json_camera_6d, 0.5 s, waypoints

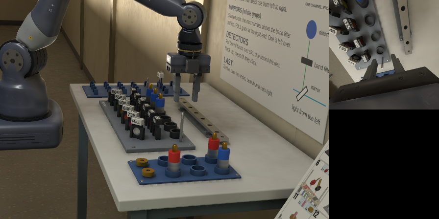R 58 -34 1413, -6 95 30, 96 -3 28, 42. Base. Camera 505, 6 -95 -29
{"arm": {"position": [0.058, -0.034, 1.413], "rotation": [-0.276, -0.300, 0.913, 0.959, -0.026, 0.281], "gripper": 0.042}, "base": [0.000, 0.000, 0.000]}

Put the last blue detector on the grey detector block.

{"arm": {"position": [0.130, 0.025, 1.244], "rotation": [-0.276, -0.292, 0.916, 0.959, -0.022, 0.282], "gripper": 0.042}, "base": [0.000, 0.000, 0.000]}
